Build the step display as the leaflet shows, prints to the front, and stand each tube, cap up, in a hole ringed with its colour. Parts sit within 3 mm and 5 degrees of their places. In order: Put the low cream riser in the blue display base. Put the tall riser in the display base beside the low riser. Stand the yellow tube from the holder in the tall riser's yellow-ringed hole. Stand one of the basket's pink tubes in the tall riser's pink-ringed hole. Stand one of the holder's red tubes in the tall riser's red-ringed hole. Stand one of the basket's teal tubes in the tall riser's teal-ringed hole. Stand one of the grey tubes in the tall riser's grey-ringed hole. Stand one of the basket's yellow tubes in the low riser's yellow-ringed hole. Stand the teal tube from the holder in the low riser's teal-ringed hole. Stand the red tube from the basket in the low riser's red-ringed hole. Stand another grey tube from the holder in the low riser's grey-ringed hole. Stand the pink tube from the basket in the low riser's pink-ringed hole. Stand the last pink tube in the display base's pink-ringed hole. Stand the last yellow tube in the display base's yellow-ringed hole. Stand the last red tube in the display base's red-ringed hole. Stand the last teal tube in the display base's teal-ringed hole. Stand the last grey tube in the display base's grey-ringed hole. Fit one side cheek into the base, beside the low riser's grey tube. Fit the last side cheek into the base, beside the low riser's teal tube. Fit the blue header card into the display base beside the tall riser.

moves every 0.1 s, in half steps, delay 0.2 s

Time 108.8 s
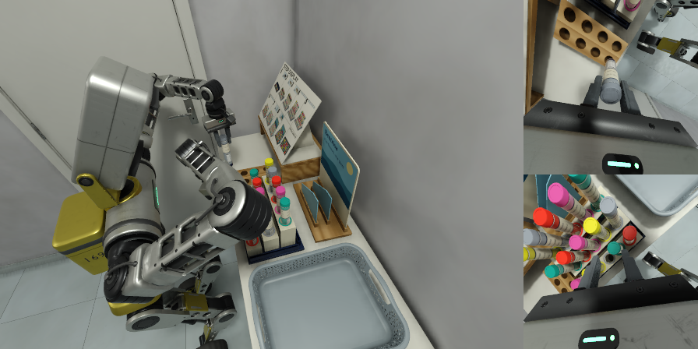C544 R477636367542591494460513409038e488577307 L454631433500600500414500449031e391585466

R612472544517552518500 L514452414500484500500e540450461
R615482548517554518500 L513468404500484500500e545452456
R615490548516552517500 L514482400498484500500e548456451
R608504545514548515500 L515494403498486500500e545460450
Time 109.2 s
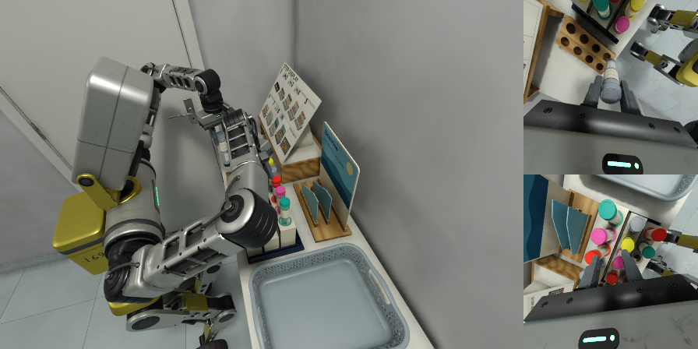C544 R501629377524597492426513434038e490581309 L456620414500600501421500438031e399573458

R601516543514546515500 L514500408500486498500
R591534541514544515500e496540567 L516506407500484498500
R579554538514542513500e493546570 L521512402498484500500
R561572528510530508500 L524520407498486500500
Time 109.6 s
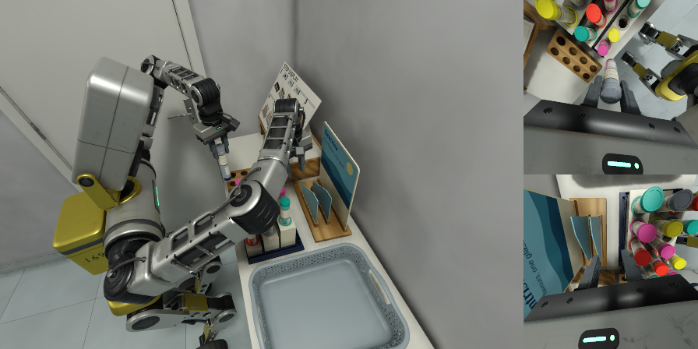C544 R523631386508600497406507465038e490589323 L459619394500600501429501430031e410565446

R542584518505516503500 L528528421500486500500
R523574511502508500500 L529536443500488498500e542496453
R508550506 L529542466500490498500e533502467
R501526504 L530554488498492500500e531514484
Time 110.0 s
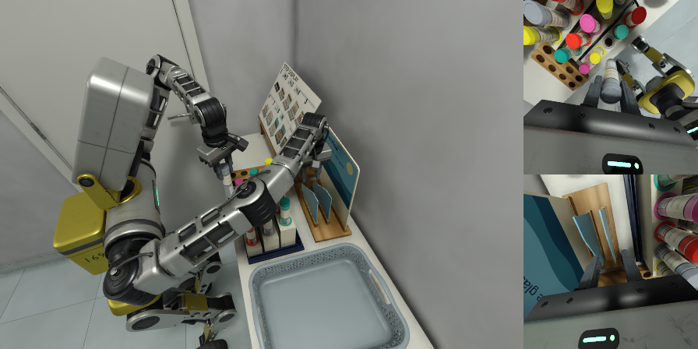C544 R533647390503600501402503481038e490600331 L465625376500600501437500423031e421562432

L534566504498492500500e533522494
L533568508e532524496
L526562506
L516548504
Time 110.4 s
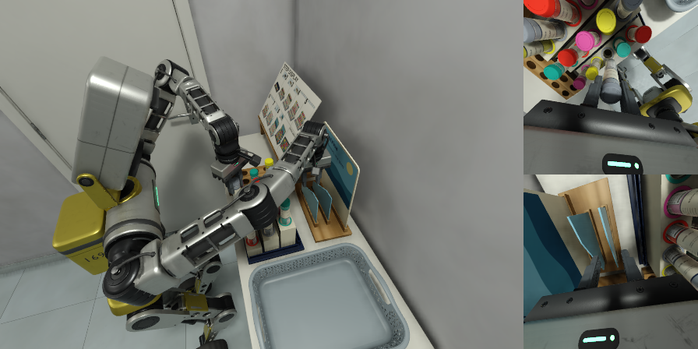C544 R533650391504600501402504481038e491601330 L472639375499600500441499419031e428566430

L507532502
L500516502
hold
hold
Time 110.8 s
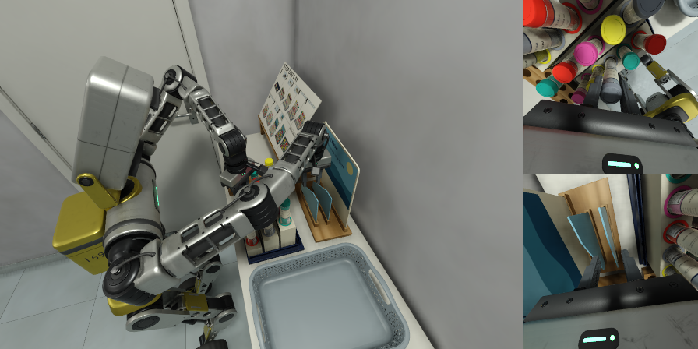C544 R533650390504600501402504481038e491601330 L474646376500600500441500419031e431570430

hold
hold
R500500500500500500478
hold
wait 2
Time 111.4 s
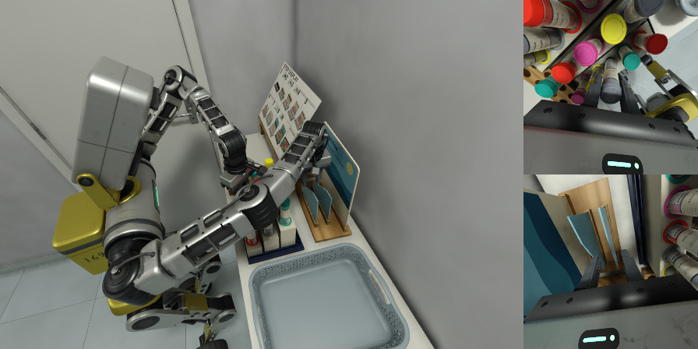C544 R533650390504600501402504481017e491601330 L474646376500600500441500419031e431570430

R500502500 L500502500
R500508500 L500514500
R500518500 L500524500
R500532500 L500526500
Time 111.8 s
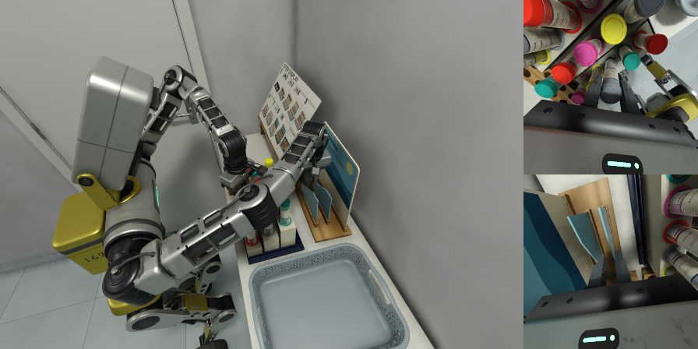C544 R533651390504600501402504481016e491601330 L474648376500600500441500419031e432570430

R500540500 L500532500
R502540500 L500546500e513510493
R502536500 L500552500
R500526500 L500542500
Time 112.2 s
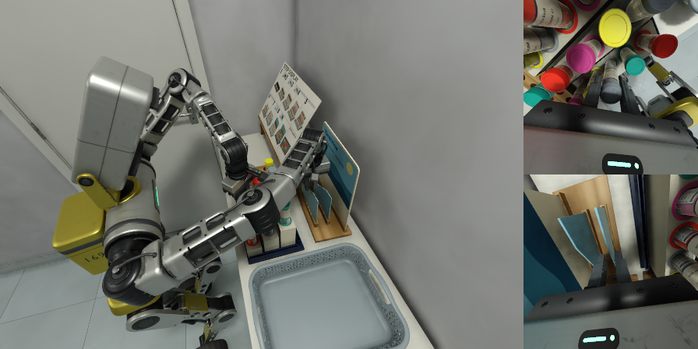C544 R533659390504600501402504481016e492605329 L474656376500600500441500419031e434573429

R500516500 L500528500
hold
hold
R500500502500498500484 L500504500500498500510
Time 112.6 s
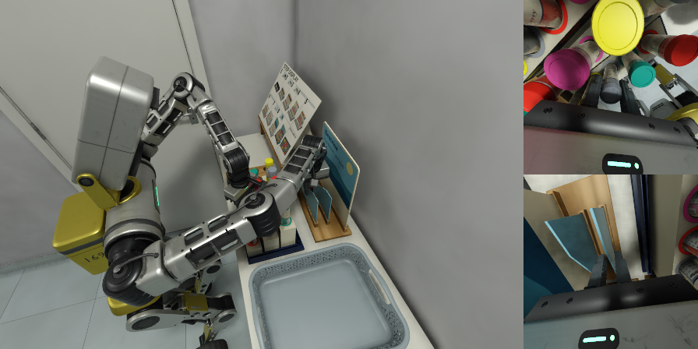C544 R533663390504600501402504481016e492607329 L474662376500600500441500419031e436575429

L500504500500498500509
hold
hold
R500498500 L500498500
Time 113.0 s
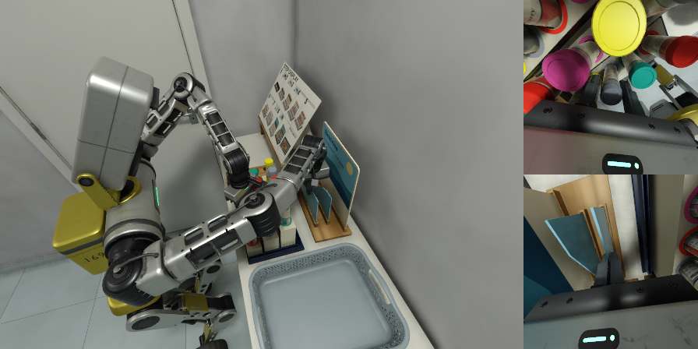C544 R534663391504600501402504480002e492607329 L474662376500600500442500419040e436575429

R500488500 L500480500
R500474500 L500456500
R497456495 L500444500
R497442488500498500500 L500444502e480478501
R501436463499484502500e505460462 L496446516502506500500
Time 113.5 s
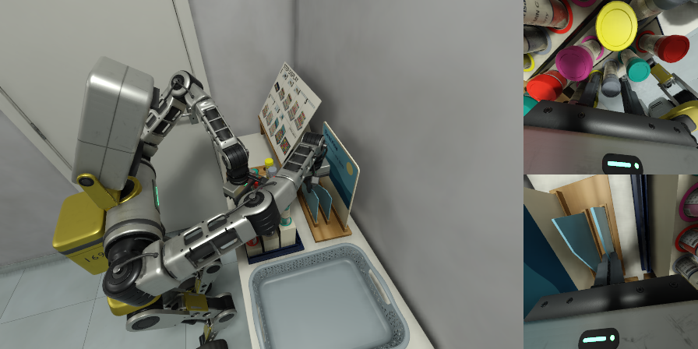C544 R533658390504600501402504480002e492605329 L474655376500600500442500419040e434573430

R504438431499462502500e517456428 L490448535502512500500
R511438404498442500500 L482452568500524500500
R522436391496428501500 L473456599500540500500
R528436390496424501500 L470458621501550498500e419518590
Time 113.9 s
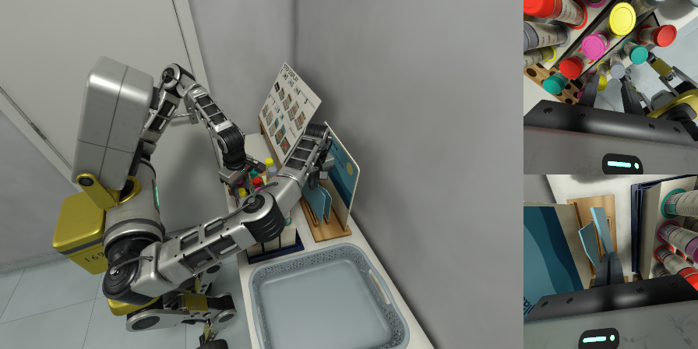C544 R534644377504600501411504456002e495596315 L472643384500600500434501425040e426569437

R526440390497422503500 L468460628503552497500e412522584
R510452399496428501500 L467460626503552497500e412530576
R489466416496436501500 L467462626501552498500e414538567
R460486438496442501500 L468466621502546500500e422538552
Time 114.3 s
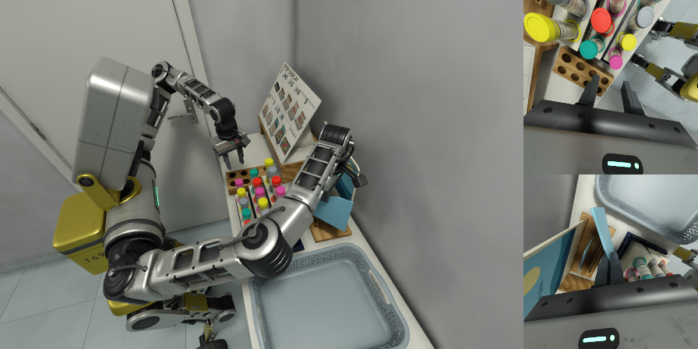C544 R539631353503600501448502414002e496592296 L465634411503600500411503455040e407575456

R431504453499446502500 L472474612504534499500e433536539
R403526466499450502500 L480488585504520499500e453528526
R385542477499456502500 L487500555
R378554483499460504500e485516440 L495504528
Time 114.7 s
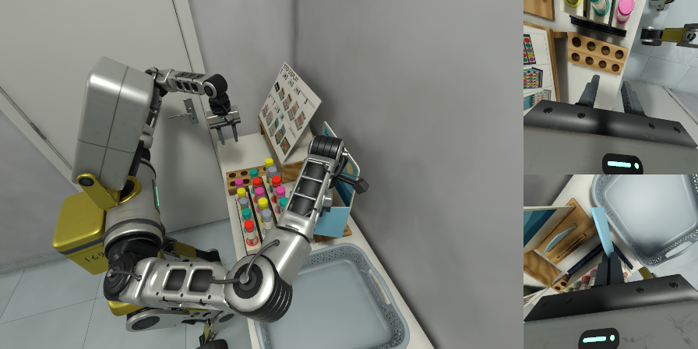C544 R525631342503600500488501401002e493593279 L459629434504600500402504480040e393583465

R378560483499464504500 L499502511
R380562480499468504500
R381562476499472504500
R393556477501482504500
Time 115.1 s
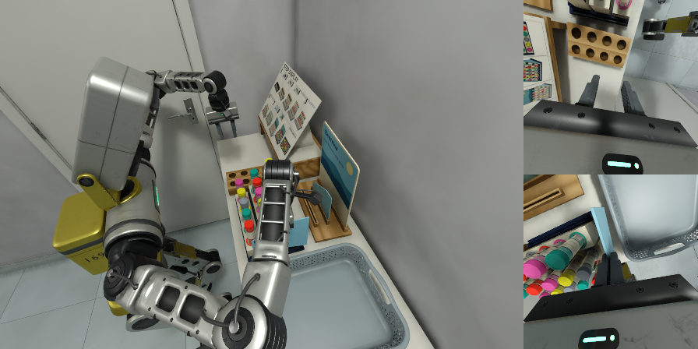C544 R499644338502600500516500401002e491597267 L459629438504600501402504480040e391584466

R411544481500492502500
R438532493
R463520509
R483512513
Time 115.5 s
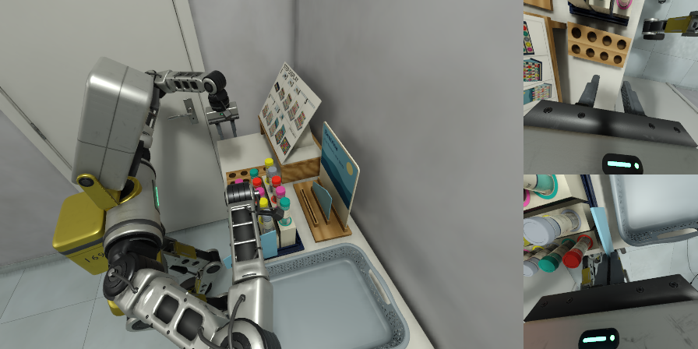C544 R480654334501600500525500403002e489601263 L459629437504600501402504480040e391584466

hold
hold
hold
hold
B506500500
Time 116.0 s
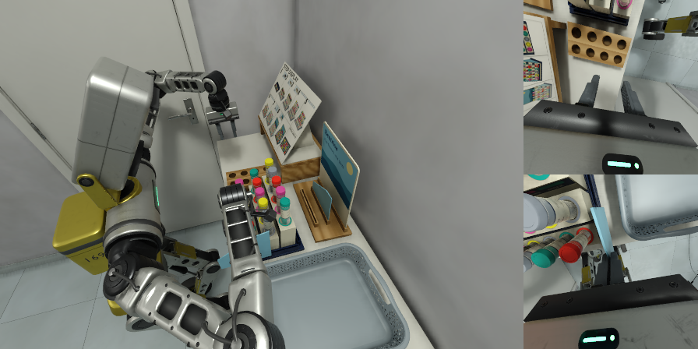C544 R477655336500600500525500403002e491601265 L459629437504600501402504480040e391584466

B519500500
B535500501
B545500501
B547500501
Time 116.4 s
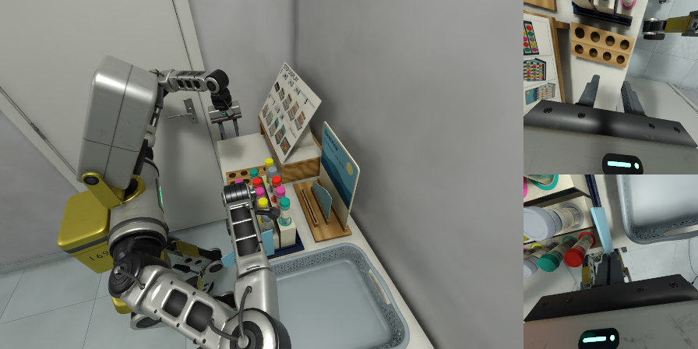C544 R484655339501600500525500403002e498601268 L465629440504600501402505480040e398584469

B540500500
B526500500
hold
hold
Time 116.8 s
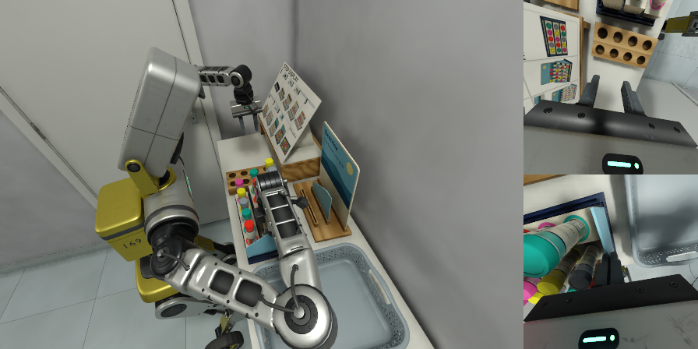C544 R501655346500600500525500403002e514601275 L482629448504600501402504480040e414584476

hold
hold
hold
hold
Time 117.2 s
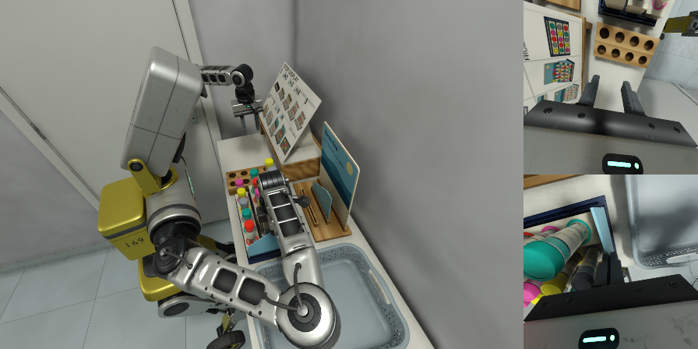C544 R500655346500600500525500403002e513601275 L481629447504600501402504480040e413584476

hold
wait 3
R504508501
R507518502
R507526502
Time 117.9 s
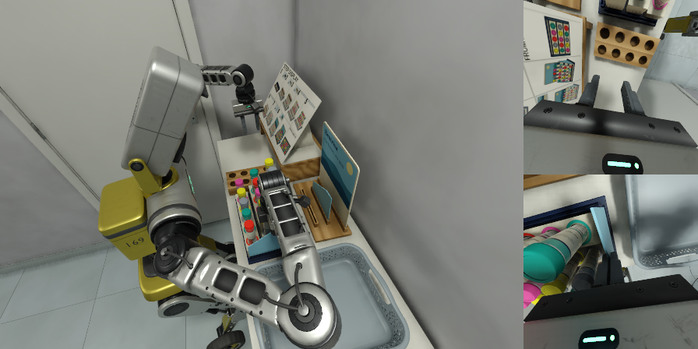C544 R500656346500600500525500403002e513601275 L481629447504600501402504480040e413584476

R502528501
R500530500
R502530500
R502518500
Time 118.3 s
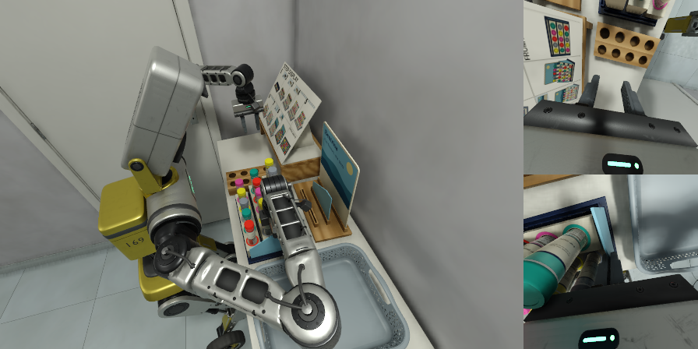C544 R501662346500600500525500403002e514604275 L481629447504600501402504480040e413584476

hold
hold
R502500500500500498514
hold
R500500500500500500500
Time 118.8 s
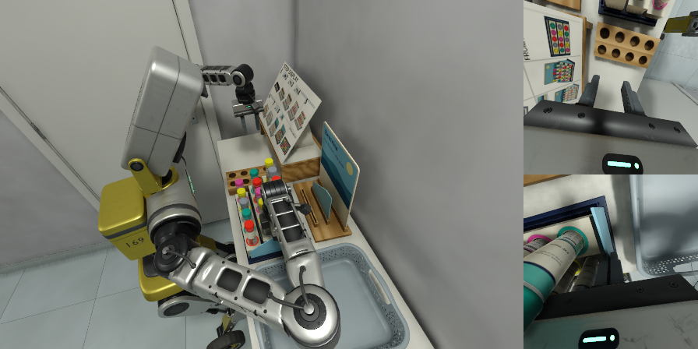C544 R501664346500600500524500403002e514605275 L481629447504600501402504480040e413584476

hold
R500492498
R500478494
R503452487500504500500
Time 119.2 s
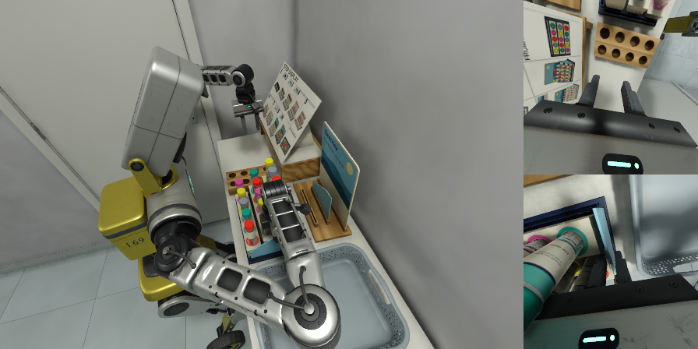C544 R501664346500600500524500403016e514605275 L481629447504600501402504480040e413584476

R506424482502510501500
R515402492506526509500
R530390511512548516500e483464490
R547388538515566521500e494462510
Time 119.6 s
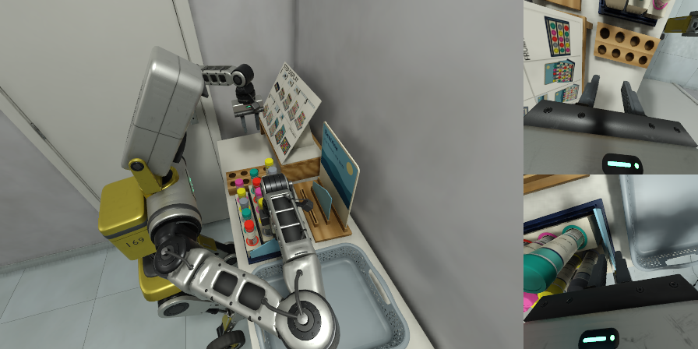C544 R502651343499600502519502402016e511600271 L481629447504600501402504480040e413584476

R559396564516572525500e506464533
R570412582518574524500e515468552
R577426594518576522500e517470562
R581434602518576522500e517470570
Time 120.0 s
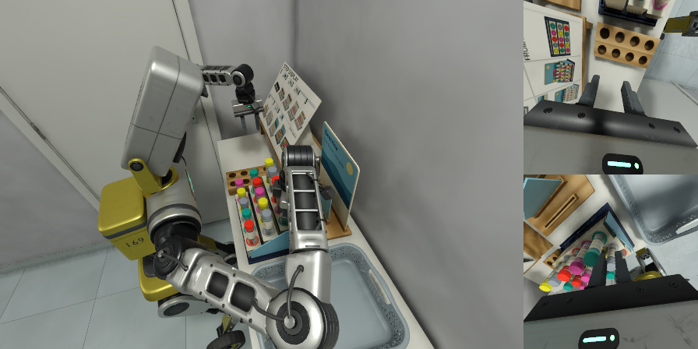C544 R513628353487598517470513405016e511593276 L481629447504600501402504480040e413584476

R584442607518576524500e514474575
R587446608518576524500e512476580
R587448610520576522500e507478585
R584452605516566517500e502480592
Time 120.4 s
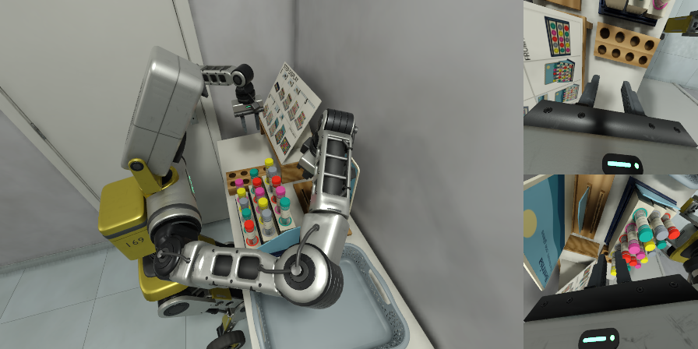C544 R531613375486591538422513439016e515586293 L481629447504600501402504480040e413584476

R579462596511546512500e496486602
R564478577506528507500
R544496551
R524504529502504500500
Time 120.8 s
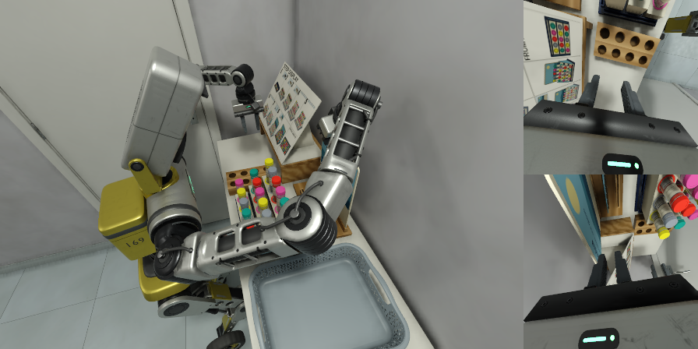C544 R548603395493586551403506476016e514583314 L481629447504600501402504480040e413584476

R511504512
hold
hold
hold
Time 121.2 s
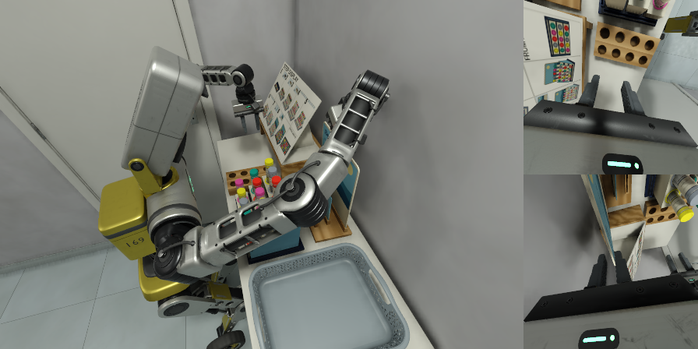C544 R552603401494585552402506479016e514584319 L481629447504600501402504480040e413584476

hold
R500502500500500500504
hold
R500510500
R498524500
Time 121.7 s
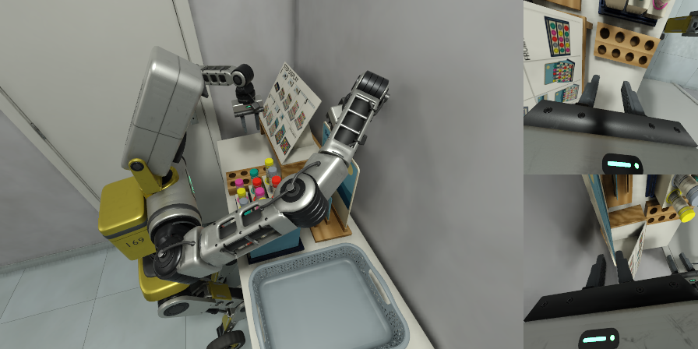C544 R552603401494585552402506480020e514584319 L481629447504600501402504480040e413584476

R498540500
R500554502
R502554501
R504544499
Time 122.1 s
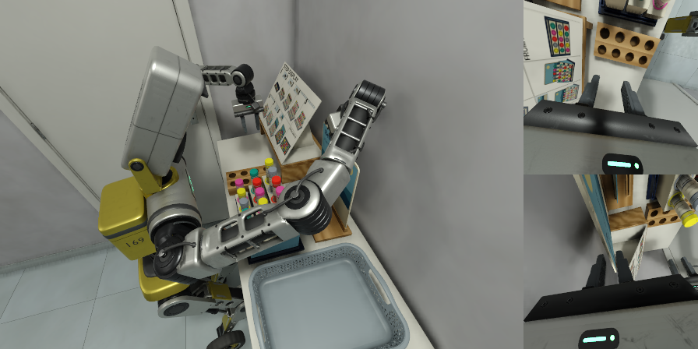C544 R552612401494585552402506480020e516588316 L481629447504600501402504480040e413584476

R502526500
R500510500
hold
hold
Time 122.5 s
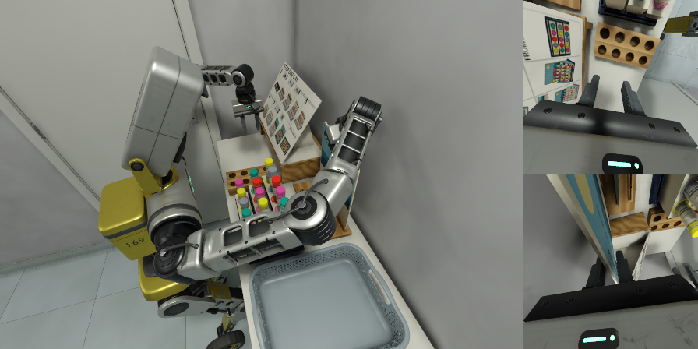C544 R552618401494585552402506480020e518591314 L481629447504600501402504480040e413584476

R500500500500500500480 L500500500500500500476
hold
hold
hold
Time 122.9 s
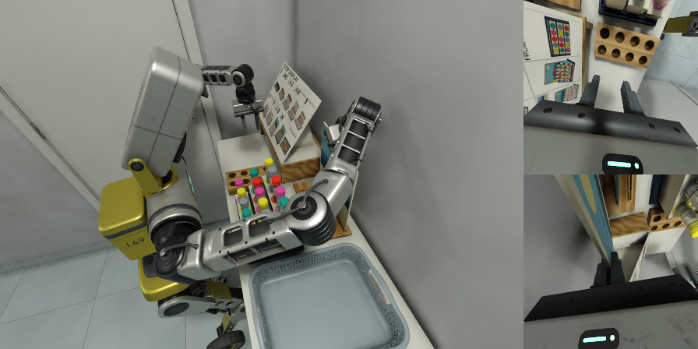C544 R552618401494585552402506480003e518591314 L481629447504600501402504480023e413584476

R500498500 L502500500
R498484500 L509502494
R498466499 L518506483
R495438495e483466516 L535512469
R493412489 L553518456
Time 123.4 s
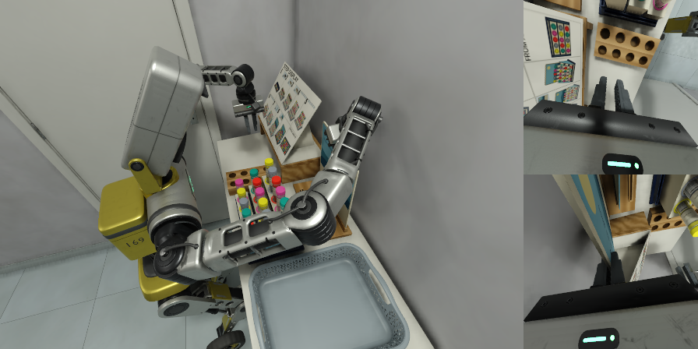C544 R552616401495585552402506480004e517589315 L482629446504600501402504480016e416583475

R495392472 L570522441
R494386450500498502500 L580524433e590482455
R495394421500496502500 L585526427e594486446
R492410401500496502500 L587528427e593496442
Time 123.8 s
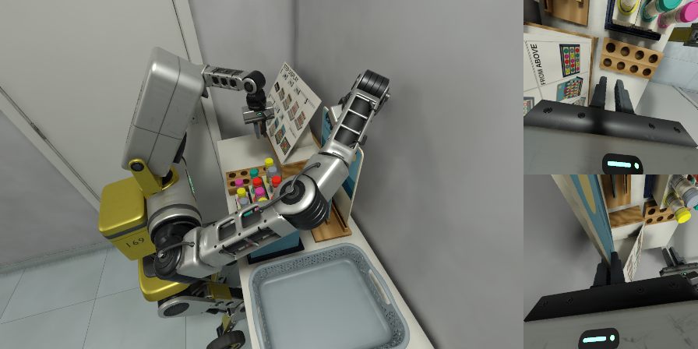C544 R551596396494585552402506479004e512580319 L495634436504600501402504480016e432580468

R490434387501494504500 L587528427e592506438
R489460379499494504500 L587528427e588512431
R488494375499494504500 L587528427e584520423
R490526375499494504500 L589528426e581528418
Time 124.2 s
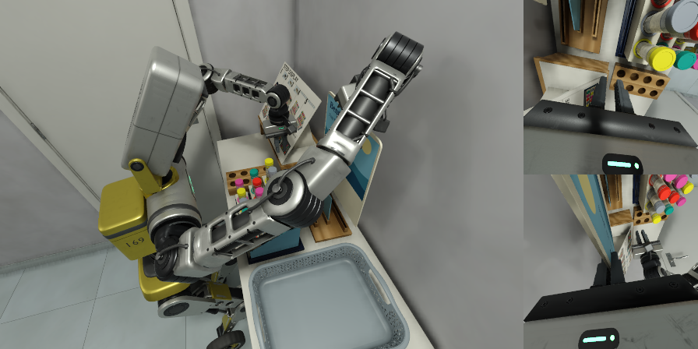C544 R549578374490585552403503476004e509574306 L514640420503600501402504480016e452581454

R500552376499498502500 L589526426e575534411
R506566383497502503500 L585526429e567540403
R506566393 L573526439e555544406
R505556404498502500500 L562524452e541544416
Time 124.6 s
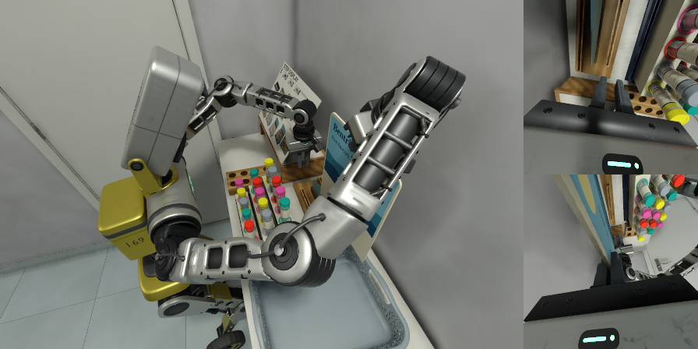C544 R547583351487585551404502473004e509580286 L530645406503600501402504480016e465586440

R503538429 L544516469
R500522459 L524510482
R500508484 L513504493
L504502499
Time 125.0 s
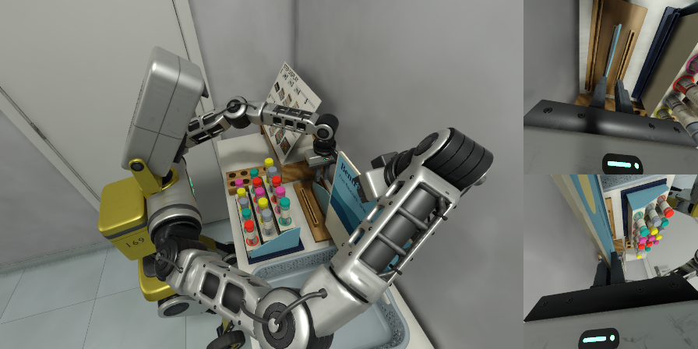C544 R549596329488585551403501475004e506590268 L544650394504600501402504480016e475596420

R500500500
hold
hold
hold
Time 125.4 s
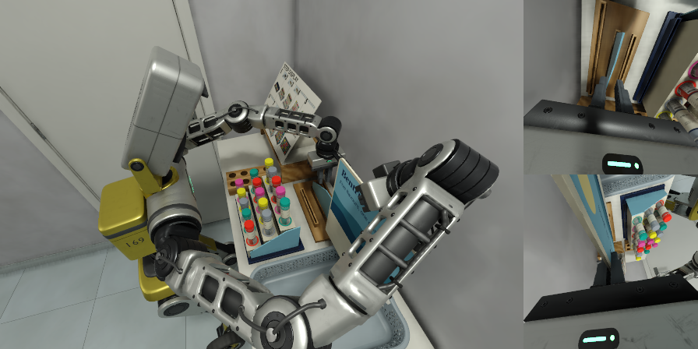C544 R548596328487585550403501475004e506590268 L545651393504600501402504480016e475596419

L500512500
L500526498
L502542500
L502548501
L502542500
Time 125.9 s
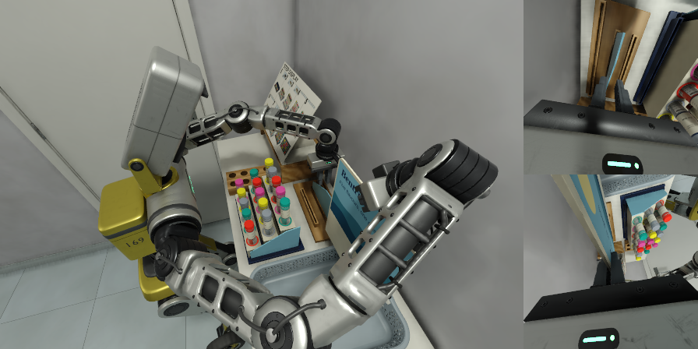C544 R549596328487585550403501475004e506590268 L545654393504600501402504480016e476599420

L500528500
L500514500
hold
L500500500
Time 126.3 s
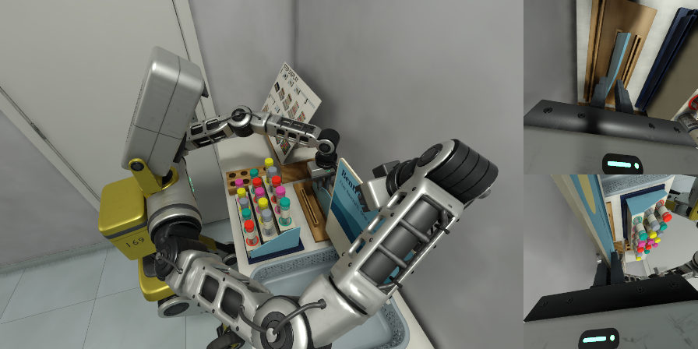C544 R549596328487585550403501475004e506590268 L545662393504600501402504480016e477602420

hold
L500500500500502500484
hold
L500500500500500500500
hold
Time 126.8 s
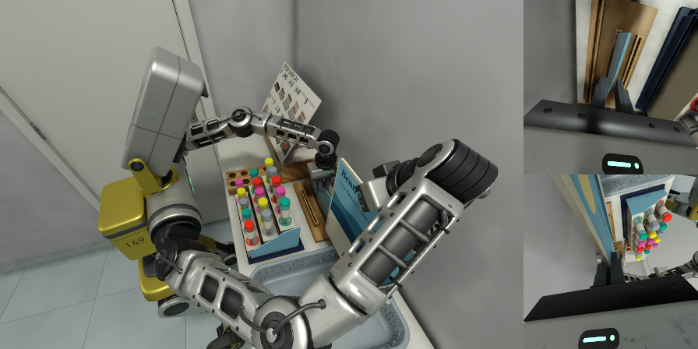C544 R549596328487585550403501475004e506590268 L545662393504600501402504481002e477602420

L500498500
L500486500
L498470499
L494456500e494470500
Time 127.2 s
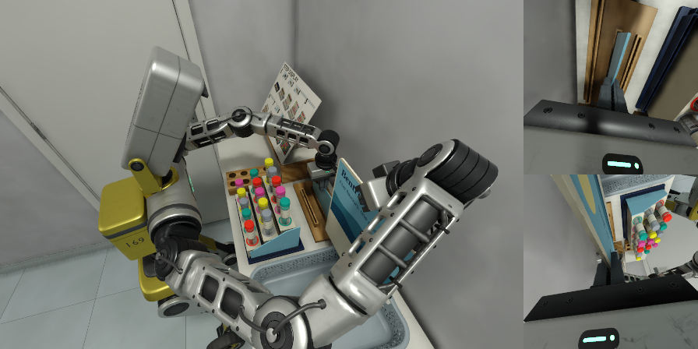C544 R549596328487585550403501475004e506590268 L545661393504600501402504481002e477602420

L487450505500496500500
L463458517500482500500
L437472530500464500500
L413486548498442500500e446440592
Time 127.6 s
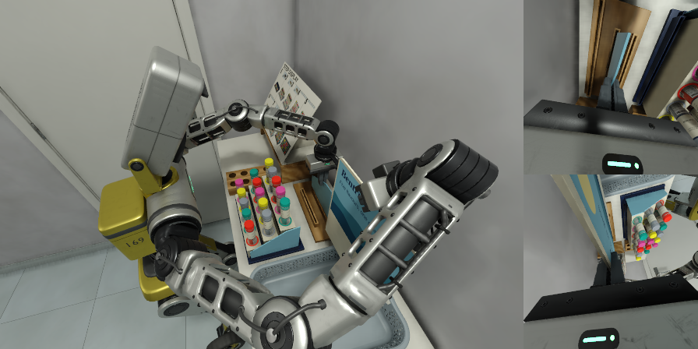C544 R549596328487585550403501475004e506590268 L541652394504600502403505475002e474594425

L399494560499424502500e432442593
L395498574499414502500e423448589
L397498583499410502500e417454580
L401500576497408503500e416460568
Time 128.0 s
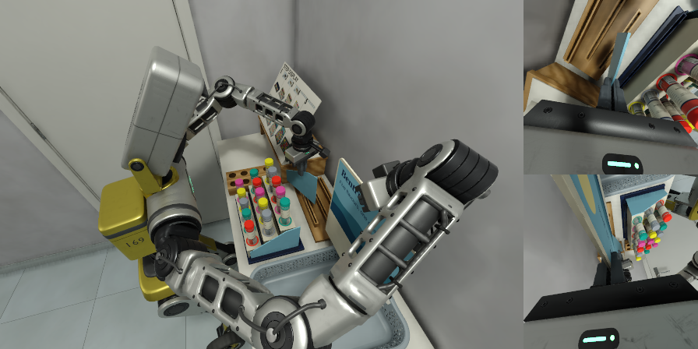C544 R549596328487585550403501475004e506590268 L521650407504600503429505430002e460582445

L406502560497406503500e419466555
L403506534497406503500
L401512506497410503500e435486537
L408516488497434503500
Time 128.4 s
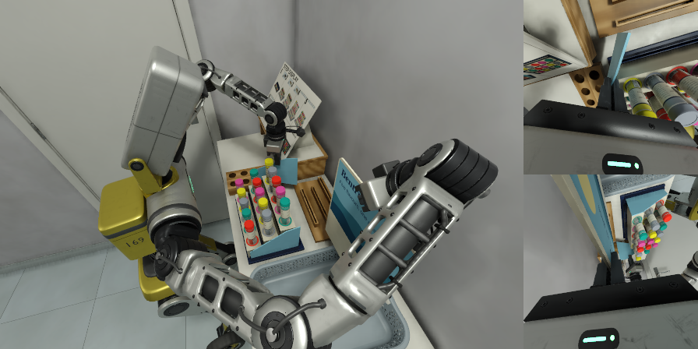C544 R549596328487585550403501475004e506590268 L500650420501600502491502400002e442574457

L423516480496462501500
L452516479498484500500
L480514478
L496508484
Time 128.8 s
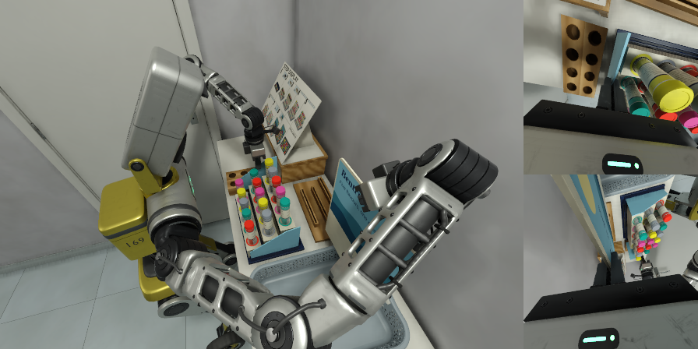C544 R548596328487585550403501475004e506591268 L484654417500600500524500403002e434572461

hold
hold
hold
hold
L500510500
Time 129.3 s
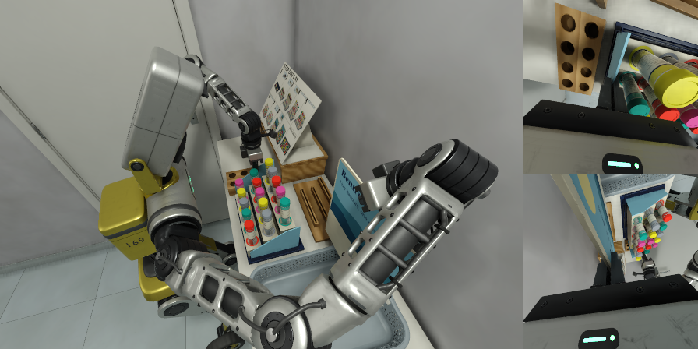C544 R548596328487585550403501475004e506591268 L483655415500600500524500403002e435572461

L502520500
L502528500
L500530500
L498528500e515522509
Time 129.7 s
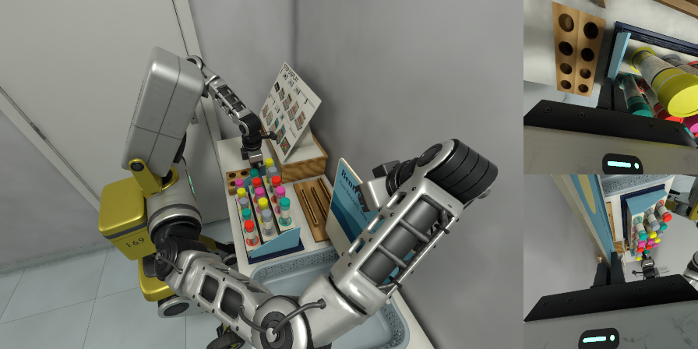C544 R549596328487585550403501475004e506591268 L484659415500600500524500403002e437573461

L500524500e513524511
L500514500e508516506
L500504500
hold
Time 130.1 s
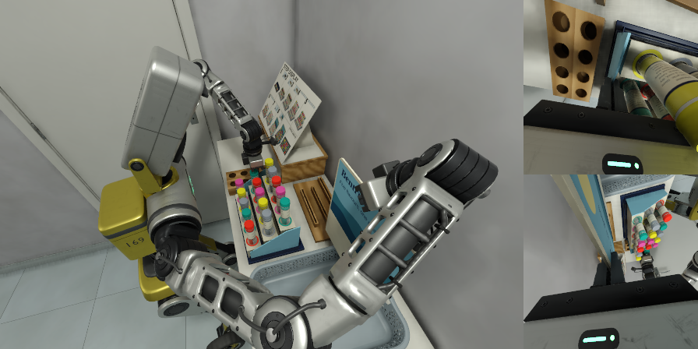C544 R549596328487585550403501475004e506590268 L483663415500600500524500403002e439577462

hold
L500504500500500500514
hold
L500502500
hold
